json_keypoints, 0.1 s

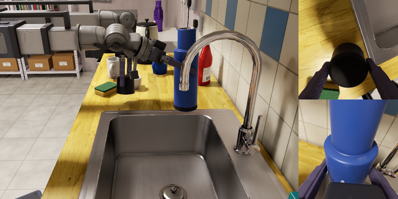R 697 -503 1129, 84 -32 -44, -31 -95 9, 72. L 629 -220 1002, -15 -15 -98, -72 -66 21, 71. Camera 158 -1110 1405, 49 75 -43, 84 -55 0
{"right": {"points": [595.7, -465.0, 1182.0, 710.9, -459.5, 1125.2, 682.3, -546.4, 1133.2]}, "left": {"points": [647.8, -201.7, 1118.8, 596.8, -249.9, 1011.4, 662.2, -189.6, 991.8]}}

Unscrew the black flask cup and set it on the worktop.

{"right": {"points": [596.3, -485.2, 1186.2, 713.0, -485.2, 1136.2, 683.5, -562.9, 1136.4]}, "left": {"points": [626.4, -226.3, 1117.4, 589.0, -256.8, 1000.2, 651.9, -205.4, 995.0]}}
